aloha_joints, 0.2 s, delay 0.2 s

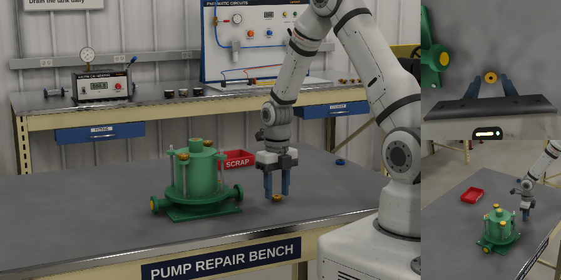R joints 9 33 118 0 30 0, 519 -72 25, 0 0 -100, -15 -99 0, 46. Torso joints 569. Camera -557 1069 544, 74 -63 -23, -65 -76 -2
[0.155, 0.573, 2.052, 0.000, 0.518, 0.000, 0.42, 0.569]

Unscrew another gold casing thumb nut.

[0.090, 0.429, 2.001, 0.001, 0.713, 0.521, 0.42, 0.569]
